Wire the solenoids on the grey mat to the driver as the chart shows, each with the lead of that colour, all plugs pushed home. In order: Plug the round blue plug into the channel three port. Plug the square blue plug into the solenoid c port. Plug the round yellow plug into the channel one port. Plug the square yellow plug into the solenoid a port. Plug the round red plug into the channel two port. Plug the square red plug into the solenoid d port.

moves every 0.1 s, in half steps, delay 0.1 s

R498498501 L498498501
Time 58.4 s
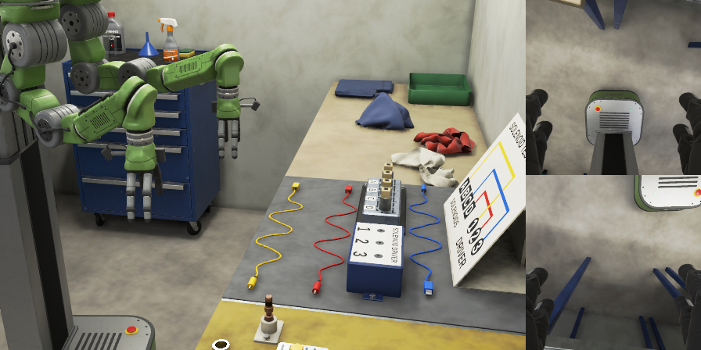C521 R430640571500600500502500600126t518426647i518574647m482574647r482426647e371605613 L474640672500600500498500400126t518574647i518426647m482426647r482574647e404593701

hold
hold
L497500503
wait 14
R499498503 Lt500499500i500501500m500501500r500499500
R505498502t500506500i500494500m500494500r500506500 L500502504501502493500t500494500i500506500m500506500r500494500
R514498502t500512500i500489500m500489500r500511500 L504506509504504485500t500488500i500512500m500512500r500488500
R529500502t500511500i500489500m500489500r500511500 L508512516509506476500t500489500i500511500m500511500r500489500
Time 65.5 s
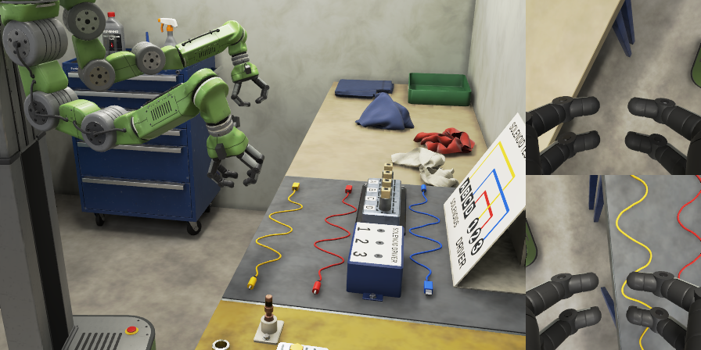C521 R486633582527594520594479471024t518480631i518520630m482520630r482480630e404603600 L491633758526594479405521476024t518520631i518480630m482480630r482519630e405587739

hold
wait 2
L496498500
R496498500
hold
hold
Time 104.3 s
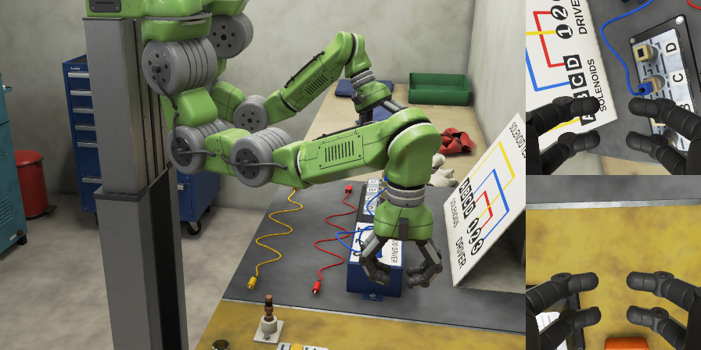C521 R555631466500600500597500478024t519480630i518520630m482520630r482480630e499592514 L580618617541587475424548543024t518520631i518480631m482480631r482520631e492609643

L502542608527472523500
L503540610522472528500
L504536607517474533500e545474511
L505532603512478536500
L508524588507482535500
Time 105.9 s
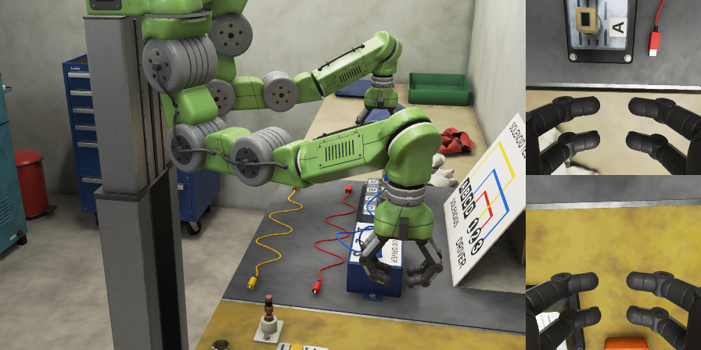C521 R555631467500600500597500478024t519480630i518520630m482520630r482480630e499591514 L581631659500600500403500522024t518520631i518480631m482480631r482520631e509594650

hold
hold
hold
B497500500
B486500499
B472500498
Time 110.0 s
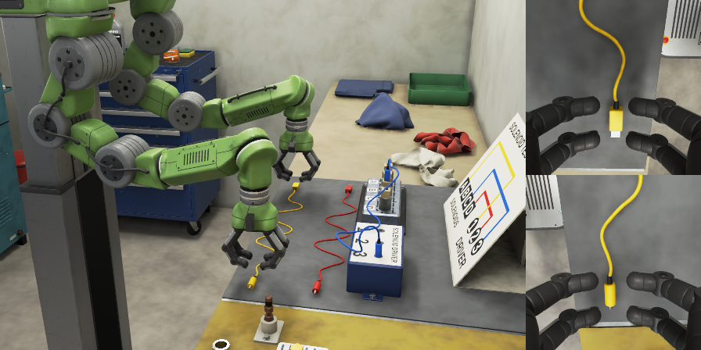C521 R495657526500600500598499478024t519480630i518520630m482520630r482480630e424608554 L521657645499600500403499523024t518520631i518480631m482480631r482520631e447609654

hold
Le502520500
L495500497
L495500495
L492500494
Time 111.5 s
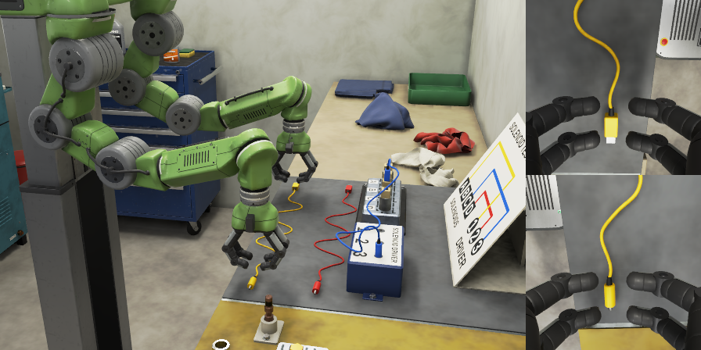C521 R494659526500600500598500478024t519480630i518520630m482520630r482480630e423609554 L520659644499600500403499523024t518520631i518480631m482480631r482520631e445612654

R497532503 L504532509
R497534503 L504534507
R498530500 L501530504
R498522500 L499522502
R496516501 L498516500
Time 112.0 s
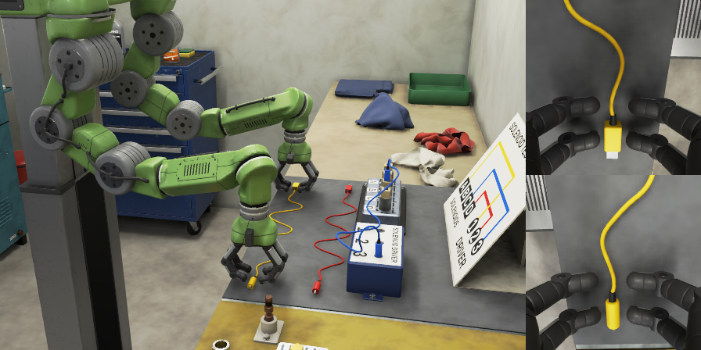C521 R494666526499600500597501477024t519480630i518520630m482520630r482480630e423612554 L521666645500600500403500523024t518520631i518480631m482480631r482520631e445615654

L498508500
Lt500499500
Ri500500501
Rt500503501i500498501m500498501r500502501 Lt500497500i500503500m500503500r500498500
Rt500505501i500496501m500496501r500504501 Lt500495500i500505500m500505500r500495500
Ri500495500m500495500r500505500
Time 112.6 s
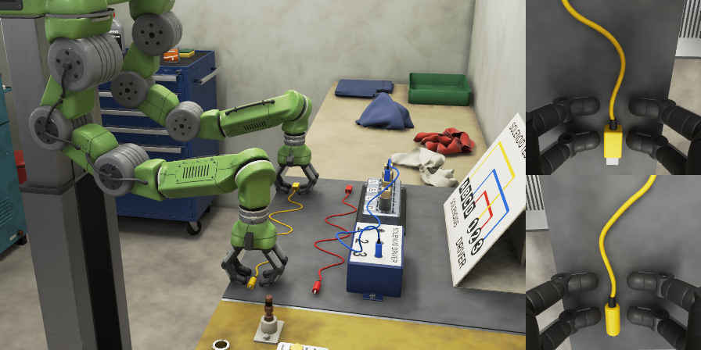C521 R494667526500600500597500477021t519482631i518519631m482519631r482481631e423613554 L521667645501600500403501523020t518518630i518482630m482482630r482519630e445616654

Rt500504500i500495500m500495500r500505500 Li500505500m500505500
Ri500495500m500495500r500505500 Lt500497501i500505501m500505501r500496501
Ri500495500m500495500r500505500 Lr500496501
Rt500503500i500495500m500495500r500505500 Lt500497500i500505500m500499500r500501500
Rt500503500i500495500m500500501r500499500 Lt500496500i500505500r500501500
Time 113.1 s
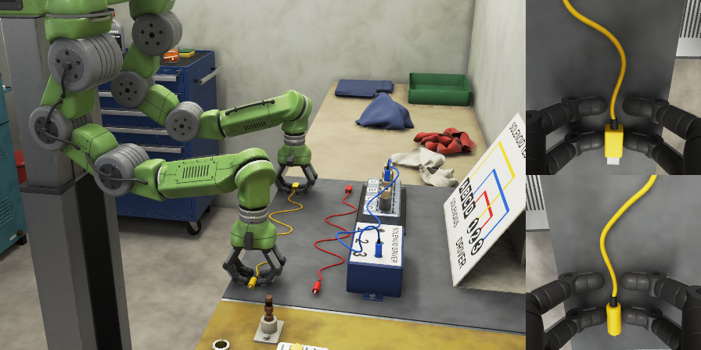C521 R494667526500600500597500477011t519486630i518513630m482514631r482486631e423613554 L521667645501600500403501523011t518514631i518488631m482486631r482516631e445616654

Rt500504500i500495500r500499500 Lt500496500i500505500
Rt500504500i500495500m500501500 Li500505500
Rt500504500i500495500 Lt500497500i500505500
Rt500504500i500495500m500501500 Lt500497500i500505500
Ri500495500 Lt500496500i500505500
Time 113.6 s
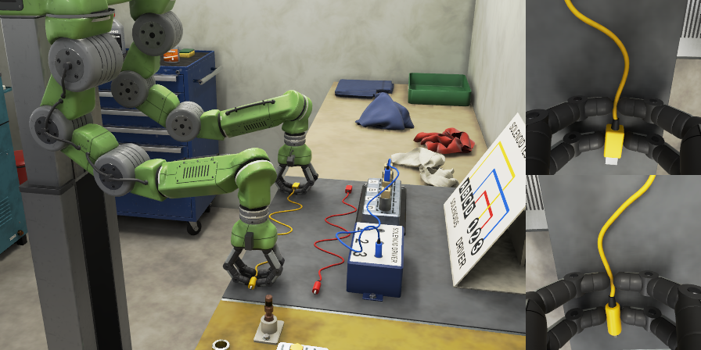C521 R494667526500600500597500477001t519490630i518508631m482514630r482486630e423613554 L521667645501600500403501522002t518510630i518492631m482484630r482517630e445616654

Rt500504500i500495500 Li500505500
Ri500499500 Lt500496500i500506500
Rt500504496i500492495m500492496r500508496 Li500503499
Rt500513490i500478484m500479487r500521487 Lt500496497i500508495m500507497r500493497
Rt500521483i500469472m500470476r500531475 Lt500487490i500522484m500521487r500479487
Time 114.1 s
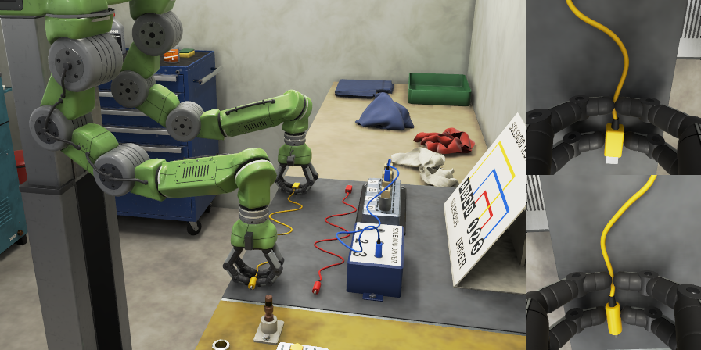C521 R494667526500600500597500477000t519492630i518507630m482512629r482487630e423613554 L521667645501600499403501522000t518508631i518492632m482484630r482517631e445616654

Rt499522482i500468470m500469474r500532473 Lt500480482i500531471m500530476r500469476
Lt500478481i500533468m500532473r500468473
Rt500519484i500470472m500471476 Lt500479482i500531470
Rt501519485i500470473 Lt500480483i500531471m500532474r500467474
Rr500532475
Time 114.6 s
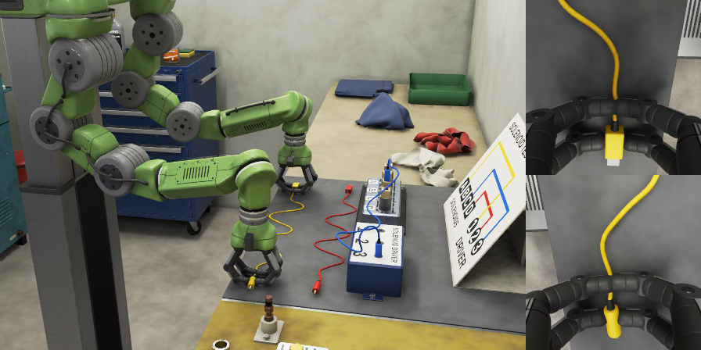C521 R494667526500600500597500477000t518495628i518505628m482510627r482487628e423613554 L521667645501600500403501523000t519505629i518496629m482487629r482515629e445616654

hold
Rt500520483i500469471
hold
Rm500470476
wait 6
R498496500 L496498501
R498486500 L496488501
R502468501502502500500 L500472498498498499500
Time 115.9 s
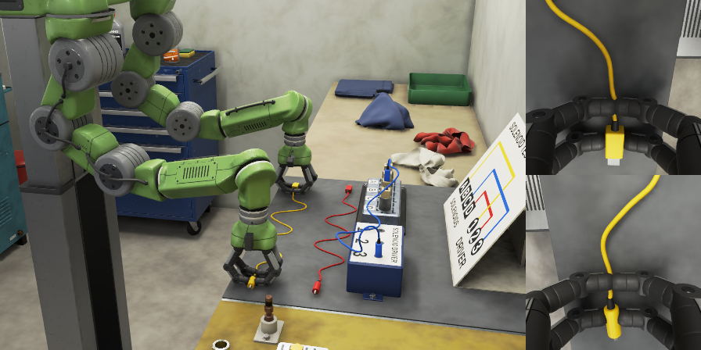C521 R494666526499600500597501477000t519495629i518505629m482510627r482487628e423612554 L521667645500600500403500523000t519505629i518496629m482487629r482516630e445615654

R507454503505504497500 L505456497497496497500
R519442502510510490500 L521448493492490492500r500466473e515488501
R534434504516514482500 L539448489485482487500e521492501
R557430507525520474500e521478483 L558450486475474481500
R574430510529522467500e522488480 L574456483470468476500e515498503
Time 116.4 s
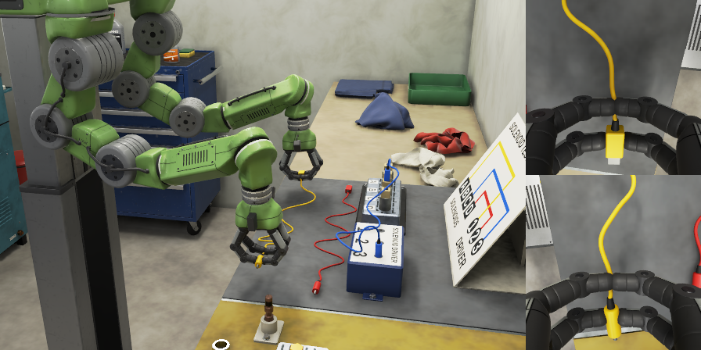C521 R502651528513598512594492466000t519495629i518505629m482510627r482487628e426606551 L529654642511599489401512509000t519505629i518496629m482487629r482516630e449612655

R585434513532524460500 L582456481465466473500
R590432518533524455500 L584454483464466469500
R591436522534522453500 L581454485462464470500
R592440524534522453500 L577454488462464468500
R592446526535522455500 L575454489462464468500
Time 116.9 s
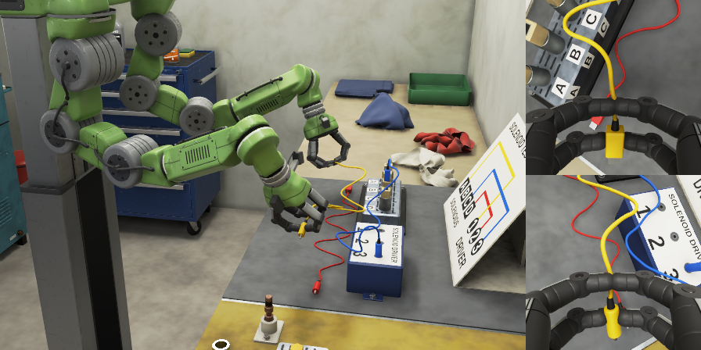C521 R530632534556576534575472440000t519495629i518505629m482510627r482487628e430606548 L555641637545582466412534466000t519505629i518496629m482487629r482515630e453613656

R593452528535524455500 L574458491460466468500
R594462532537524455500 L572460492460466468500
R590470533539524456500 L566464493460466468500
R584482534540524458500 L560466494458468469500
R578494533540526460500 L556470495458468471500
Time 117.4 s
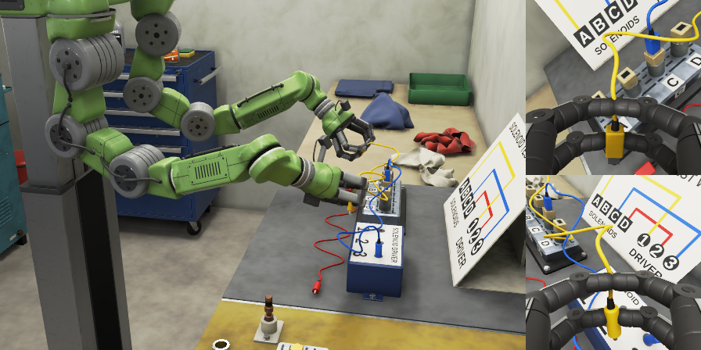C521 R556622543585535539548475416000t519495629i518505629m482510627r482487628e432613549 L574630635575551459438535430000t519505629i518496629m482487629r482515630e453618657

R565512532540530462500 L550476495458468471500
R552530531541530466500 L544482494456468471500
R535542527539530474500 L536490496456470471500
R521548520533526482500 L530496497456470471500
R509544512524520486500 L520504497459474475500
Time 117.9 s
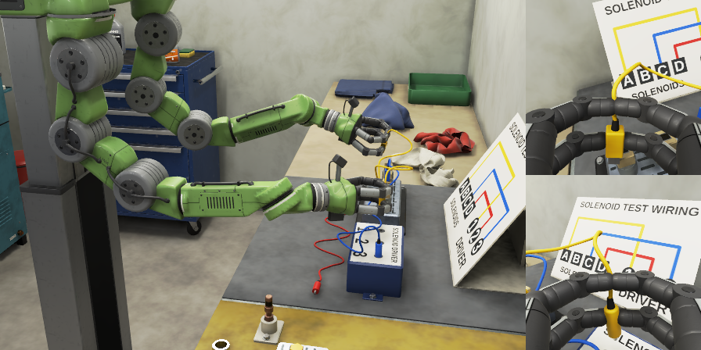C521 R567629548597505524524496403000t519495629i518505629m482510627r482487628e432623553 L585626634593519468465516408000t519505629i518496629m482488629r482516630e450624656

R500534508517514492500 L512508499464478479500r500466472
R497518505 L506506499474484485500
R497506503502502500500r500533474 L502504500483490490500
hold
hold
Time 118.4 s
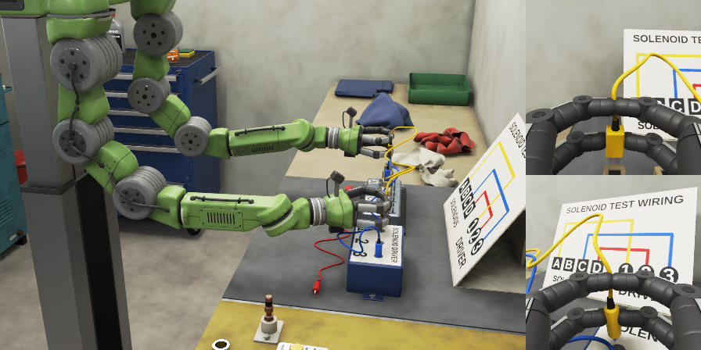C521 R567634549598500518518502402000t519495629i518505629m482510627r482488628e431626555 L588627634597502478478500403000t519505629i518496629m482488629r482516630e449627654

L498500500
Ri500468470
hold
L498498500
R498498499t499521482
R497500497
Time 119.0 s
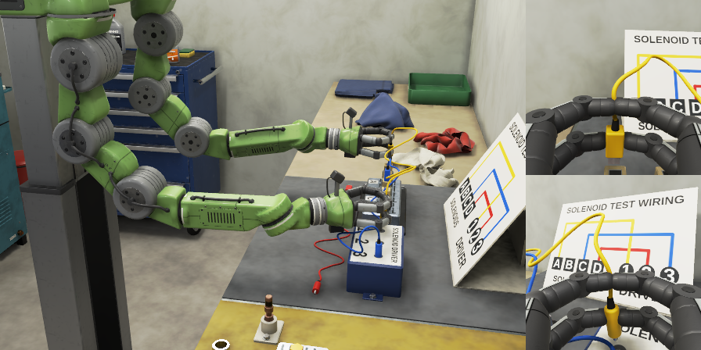C521 R568634549598500518518502402000t519495629i518505629m482510627r482488628e431626555 L588627634597502477477500403000t519505629i518496629m482488629r482516630e449627654

hold
R498498500
hold
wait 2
R503504493
R503510487
